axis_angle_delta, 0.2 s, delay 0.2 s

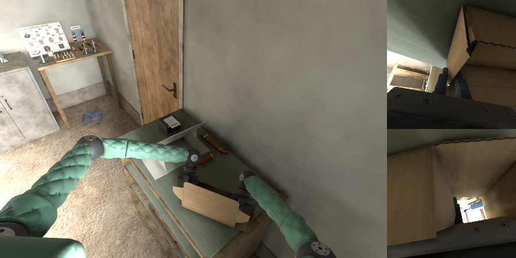R 746 -163 44, -72 -13 -68, 18 -98 0, 2. L 707 121 71, -61 -21 -77, 18 -98 13, 17. Base. Camera 166 -212 1135, 64 36 -68, 53 -85 4

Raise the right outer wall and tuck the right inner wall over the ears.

right position: -0.3 0.0 -0.8; rotation: -0.08 0.99 -0.08 2.0; gripper: 0.0
left position: -0.1 0.3 -1.5; rotation: 0.86 0.51 -0.01 7.7; gripper: 0.7
base: 0.0 0.0 0.0
